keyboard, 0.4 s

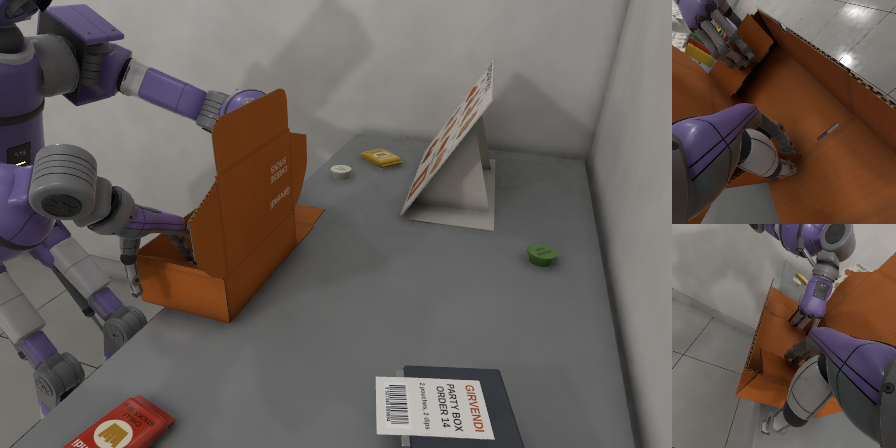R -262 425 635, 4 100 1, 57 -4 82, 88, tips 15 0 124, 21 104 125, 4 102 125, -13 99 121. L -124 469 832, 29 95 12, 31 -21 93, 0, tips 17 -37 126, 25 -49 120, 2 -44 82, -23 -115 120. Base. Camera 1336, 0 47 88, 100 0 0

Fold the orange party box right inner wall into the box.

R> a32 r1 w19 i2 e10 j1 x2 index 0 -5 2 middle 0 -1 1 ring 1 -2 1
